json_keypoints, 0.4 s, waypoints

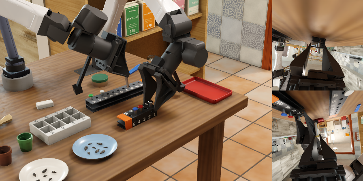R 380 158 940, 15 85 -50, -99 16 -2, 13. L 447 202 849, 4 -79 -61, 100 5 1, 40. Camera 1319 -570 1476, -69 57 -45, 64 77 -2
{"right": {"points": [362.4, 56.0, 1000.2, 396.1, 155.9, 940.7, 363.9, 161.0, 939.9]}, "left": {"points": [442.1, 296.6, 922.2, 477.2, 203.3, 849.1, 417.6, 200.5, 848.4]}}

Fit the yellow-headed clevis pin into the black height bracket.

{"right": {"points": [428.8, 61.9, 981.3, 456.4, 162.3, 920.6, 434.1, 165.5, 919.9]}, "left": {"points": [442.2, 296.8, 922.4, 472.3, 203.2, 849.2, 422.7, 200.9, 848.6]}}
